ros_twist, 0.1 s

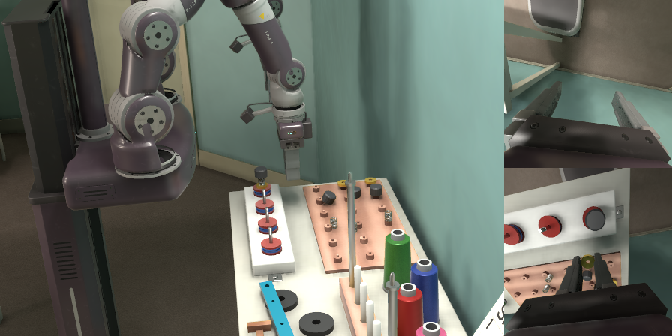R 356 -76 68, 0 0 -100, 2 100 0, 25. L 357 315 121, 0 0 -100, 0 100 0, 94. Base. Camera 198 -1622 776, 4 91 -41, 99 -8 -7

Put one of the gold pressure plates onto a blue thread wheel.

right_twist: {linear: {x: -0.152, y: -0.133, z: 0.043}, angular: {x: 0.00, y: 0.00, z: 0.00}}
right_gripper: {position: 0.021}
left_twist: {linear: {x: 0.004, y: -0.002, z: -0.001}, angular: {x: 0.00, y: 0.00, z: 0.00}}
left_gripper: {position: 0.094}
cmd_vel: {linear: {x: 0.000, y: 0.000}, angular: {z: 0.00}}
